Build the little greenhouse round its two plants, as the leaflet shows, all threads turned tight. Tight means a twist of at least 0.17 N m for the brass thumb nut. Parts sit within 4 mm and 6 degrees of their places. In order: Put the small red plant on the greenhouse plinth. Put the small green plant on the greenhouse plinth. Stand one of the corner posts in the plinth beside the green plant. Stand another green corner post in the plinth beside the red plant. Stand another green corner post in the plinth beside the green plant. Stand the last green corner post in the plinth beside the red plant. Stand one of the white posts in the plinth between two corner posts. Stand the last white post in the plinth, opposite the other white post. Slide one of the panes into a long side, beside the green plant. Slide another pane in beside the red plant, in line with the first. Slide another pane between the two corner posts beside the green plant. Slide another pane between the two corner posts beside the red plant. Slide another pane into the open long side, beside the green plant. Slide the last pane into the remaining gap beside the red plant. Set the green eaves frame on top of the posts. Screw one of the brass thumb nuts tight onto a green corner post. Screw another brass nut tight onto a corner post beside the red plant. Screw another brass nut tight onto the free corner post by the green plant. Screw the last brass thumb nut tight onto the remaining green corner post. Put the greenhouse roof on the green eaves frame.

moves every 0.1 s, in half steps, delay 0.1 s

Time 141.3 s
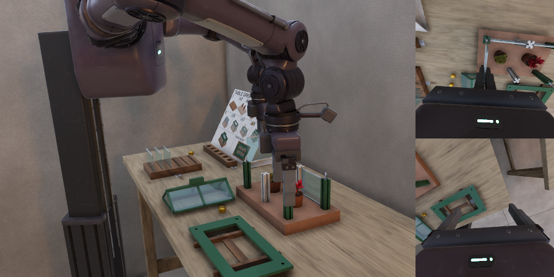C516 R537579432500600500501500400110e486481386 L543590562500600500537500407002e508495621

hold
hold
L496518502
L498540501
L498554501498502501500
L498560501
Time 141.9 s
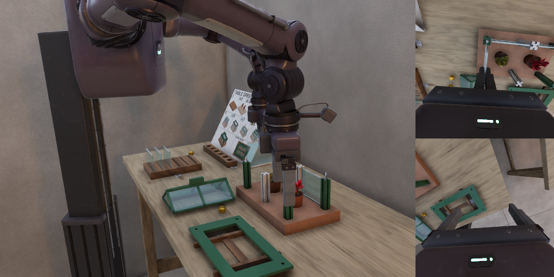C516 R536579432500600500501500400110e486481386 L543598562500600500537500407002e509498620

L498560501500500500500
L498556501
L498542501500500500500
L497526499
hold
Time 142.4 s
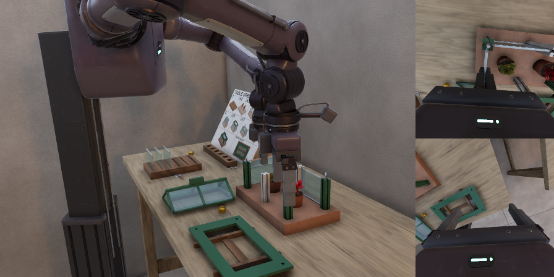C516 R537579432500600500501500400110e486481386 L543611562499600500537500407002e510504617

L498500501
hold
hold
L498498501500500500518
hold
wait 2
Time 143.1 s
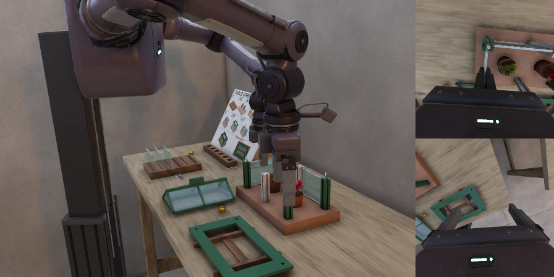C516 R537579432500600500501500400110e486481386 L543611562499600500537500407008e510504617

hold
hold
hold
hold
L498478501
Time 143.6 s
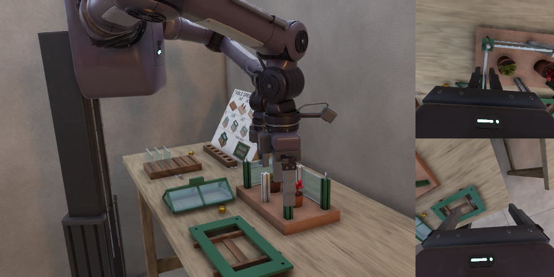C516 R537579432500600500501500400110e486481386 L543611562499600500537500407020e510504617

L495452503e498474510
L485436511500494500500
L473434526500488500500
L447448547500476500500
L421466566500464500500
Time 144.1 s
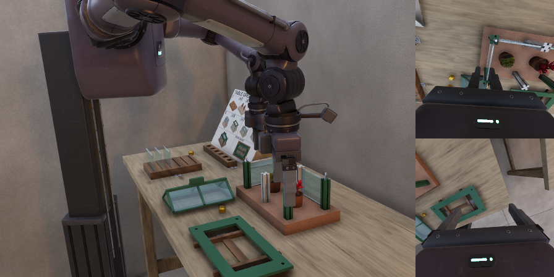C516 R537580432500600500501500400110e486482386 L537596568500600500546500411020e502497626

L403482572500458500500
L395494569500454500500
L391500565501452502500
L390500558501452502500
L389500555500452500500
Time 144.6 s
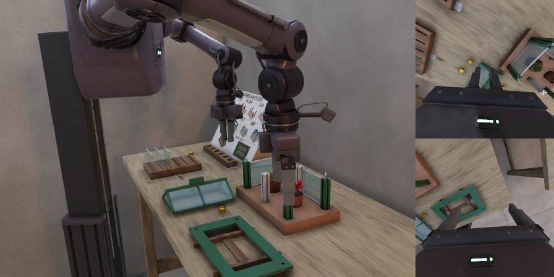C516 R536579432500600500501500400110e486482386 L509594587500600500580500440020e469493640

L386502554500452500500
L386502554500452500500e348464487
L389502555500452500500e344458465
L390502556500452500500e353448446
L389502561500452500500e372442430
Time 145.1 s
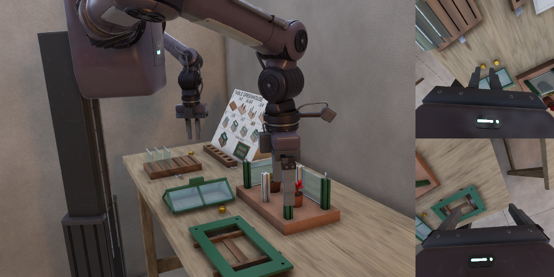C516 R536579432500600500501500400110e487482386 L478595602500600499598500483020e426481633

L393504564500454500500e399436426
L397506568500454500500e451422443
L405510576500456500500e505418473
L414520580500460500500e538436500
L433540574502468499500e552478526
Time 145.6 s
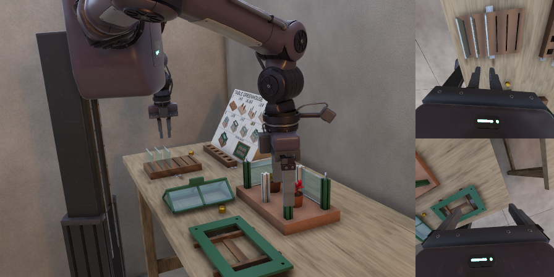C516 R536579432500600500501500400110e487482386 L453597620500600499598500522020e414464621

L453558560502476499500e542520538
L472566535500486500500e526548536
L488566512
L496556502
L499542498
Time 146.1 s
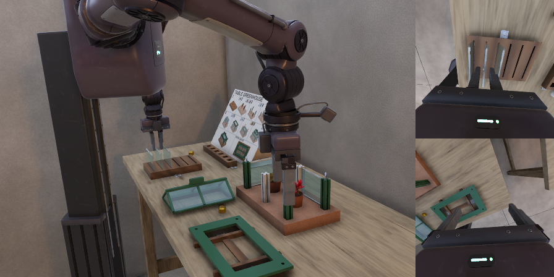C516 R536579432500600500501500400110e487482386 L444615631500600499593500537020e426472632

L499522498
hold
hold
hold
hold
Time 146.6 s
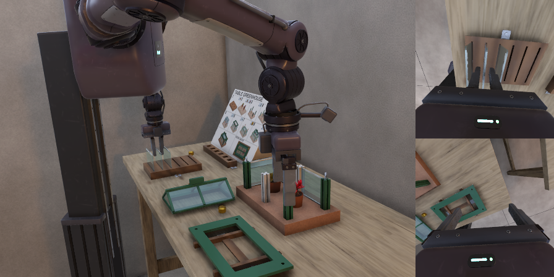C516 R536579432500600500501500400110e487482386 L444618631500600500593500536020e427474633

hold
L498500496
hold
hold
hold
L497500499500500500480
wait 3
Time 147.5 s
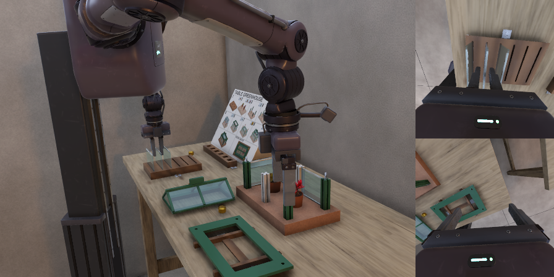C516 R536579432500600500501500400110e487482386 L444618630500600499593500536020e428475633

hold
hold
hold
hold
L497476499
L499448498
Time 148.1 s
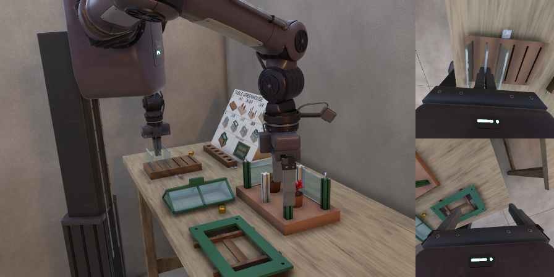C516 R536579432500600500501500400110e487482386 L444618630500600499593500536002e427473632

L505420496e463434460
L513398494e467418449
L532390492500502500500e498408453
L552394484500506500500e511416457
L575412476500508500500
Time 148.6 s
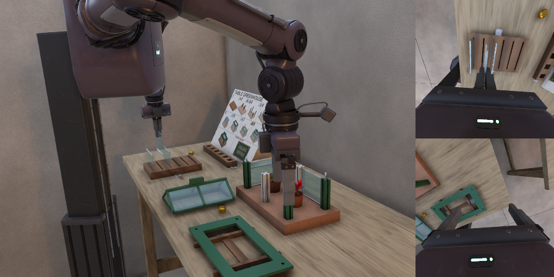C516 R536579432500600500501500400110e487482386 L449592629500600500594500535002e422451620

L591430468500510500500
L600452459499514498500
L603470451499516498500e521532534
L606482443500518500500e535554556
L604488440500520500500e561562564
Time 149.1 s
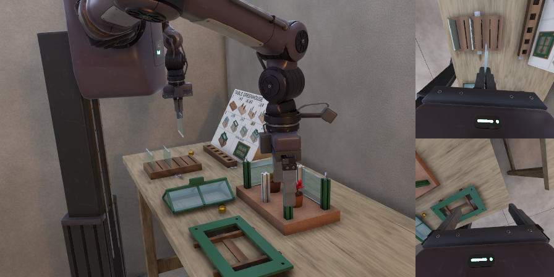C516 R537579432500600500501500400110e487482386 L476578618500600500597500523002e428453625

L601494433500524500500e583572567
L596498426499526498500e591586561
L592500419499526498500
L582498420500524500500
L552498442500518500500
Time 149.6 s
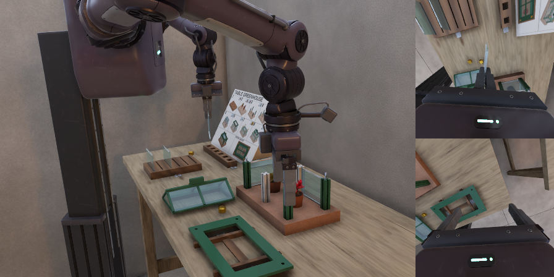C516 R537579432500600500501500400110e487482386 L504577598500600500600500500002e454478640

L523500469499510498500
L509498482499506498500
L507498486500504500500
L508500485500504500500
L513500485500506500500
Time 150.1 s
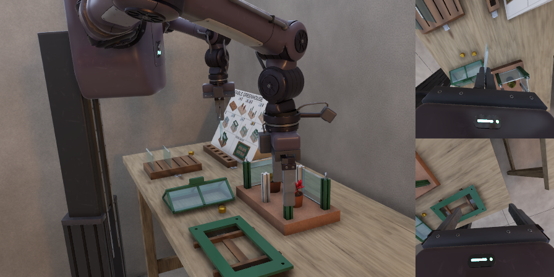C516 R536579432500600500501500400110e486482386 L510576590500600500600500491002e462487641

L515500484500506500500
L512498483502504499500
L508498485502504499500
L508500483500506500500
Re504500505 L509500482498506501500e527514496
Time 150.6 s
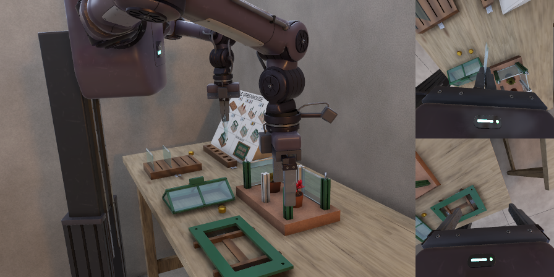C516 R537579432500600500501500400110e486482386 L514576586500600500599500486002e468494640

L513498481500506500500e533504495
L522498472500510500500e551502491
L530500460500514500500e569502483
L537496452502516499500e580498478
L538496449502516499500e581496471
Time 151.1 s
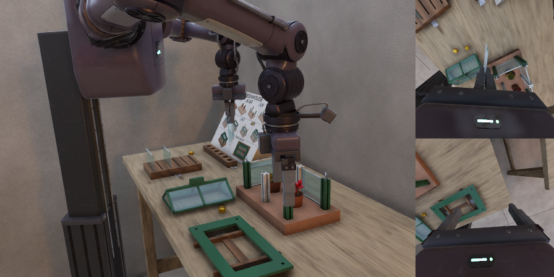C516 R536579432500600500501500400110e486482386 L521577578500600500597500477002e483494636

L546500430500522500500e595498458
L559500408497530499500e615480435
L564498397499534498500e622460416
L566498396499534498500e609442402
L561498394500534500500e597434390
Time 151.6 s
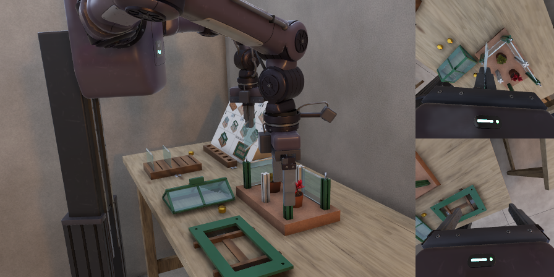C516 R537579432500600500501500400110e486481386 L536577555500600500588500452002e513486617

L560498397500536500500e579446386
L559498395499536498500e564468382
L557498396499536498500
L556498394497538499500
L555500397497538499500
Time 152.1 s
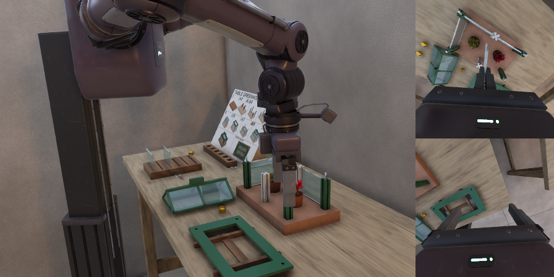C516 R536580432500600500501500400110e486482386 L552577528500600501569500428002e527478591

L551500405499538498500
L543504418499536498500
L528516447500528500500
L514530478499518498500
L504540500499508498500
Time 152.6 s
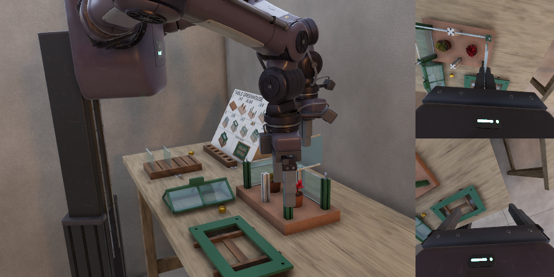C516 R537580432500600500501500400110e486482386 L565579504500600501541501409002e532480564

L497544508
L496528506
L497510504
hold
hold
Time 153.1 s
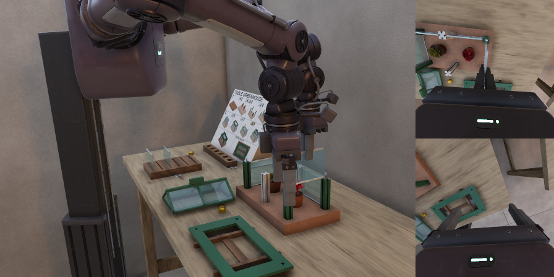C516 R537579432500600500501500400110e486482386 L566588504500600500538500407002e533485562

hold
hold
L498496505
L497496508
L497498508
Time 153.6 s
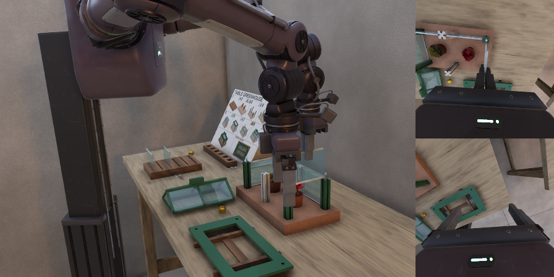C516 R537580432500600500501500400110e486482386 L566587504500600500538500407002e533485563

hold
hold
L496498502500502500500
L494500501
L495500503498502501500
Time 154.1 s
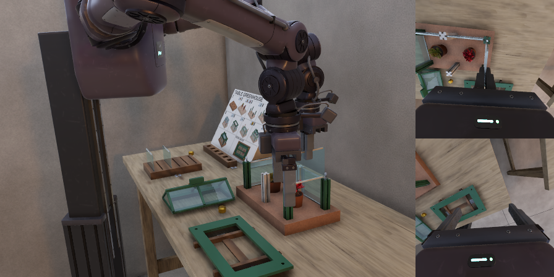C516 R537580432500600500501500400110e486482386 L566587504500600500537500407002e533485563

hold
hold
hold
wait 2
L496498500
hold
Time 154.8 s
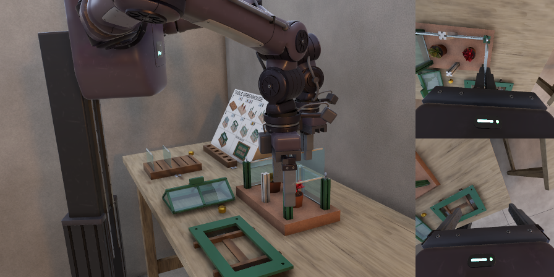C516 R537580432500600500501500400110e486482386 L566588504500600500537500407002e533485563

hold
hold
L498502501
L499506503
L499508503
L499508503
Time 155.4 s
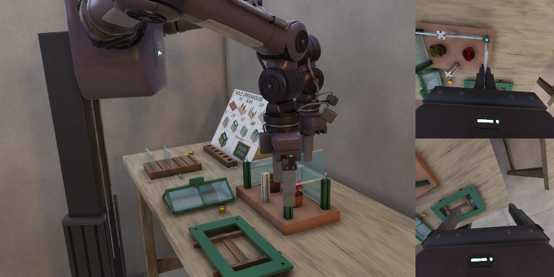C516 R537580432500600500501500400110e486482386 L566589504500600500536500407002e533486563

L497508504
hold
hold
hold
L497518504
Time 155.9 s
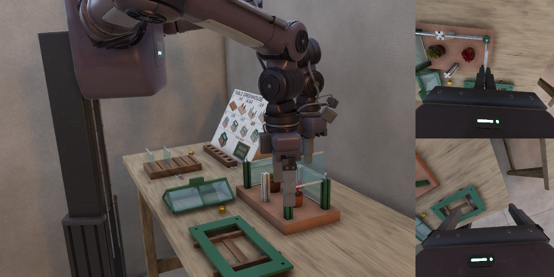C516 R537580432500600500501500400110e486482386 L566590504500600500536500407002e533487562

L497538504
L496552502500498500500
L498558501
L498562501
L499558503
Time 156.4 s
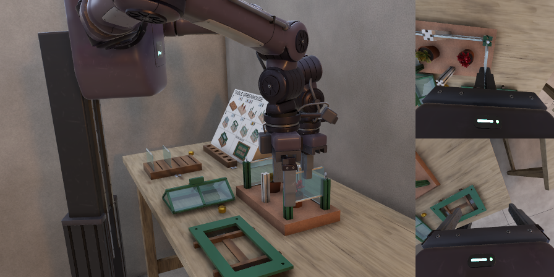C516 R537580432500600500501500400110e486482386 L566605504499600500537500407002e532496558

L497542504
L496524502
hold
L497500504
hold
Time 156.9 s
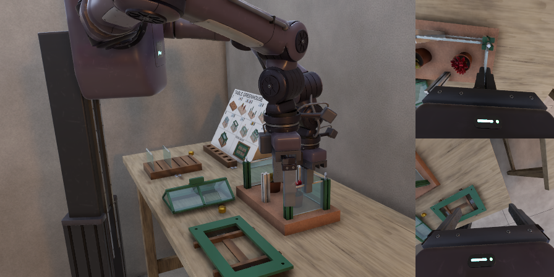C516 R536580432500600500501500400110e486482386 L566612504500600500537500407002e531501557

hold
L496498502500500500518
hold
hold
hold
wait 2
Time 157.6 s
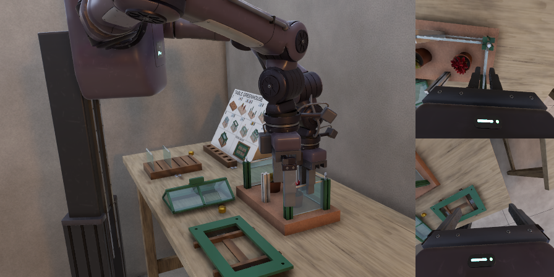C516 R537580432500600500501500400110e486482386 L566612504500600500537500407020e531501557

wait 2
L497474504
L495448504500498500500
L484430514500490500500
L464426528500478500500
L441438552500462500500e502464579
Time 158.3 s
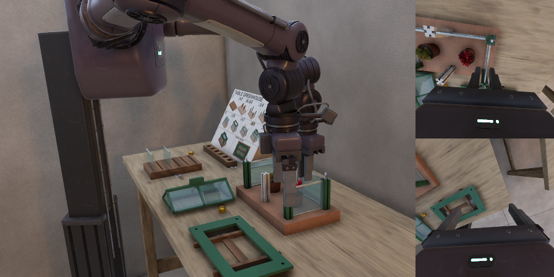C516 R537580432500600500501500400110e486482386 L562598507500600500545500411020e533492566

L417458572500450500500e494476596
L406478582500446500500
L404492587501448502500
L403502590501454502500
L405508589500458500500
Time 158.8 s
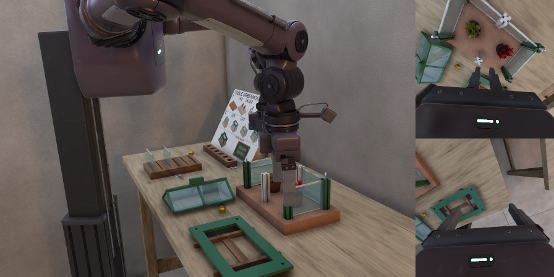C516 R536579432500600500501500400110e486481386 L538592529500600500581500442020e527490594

L406510591501460502500e455504588
L408510592501464502500
L410512591500466500500
L409514594500468500500
L412512595501470502500
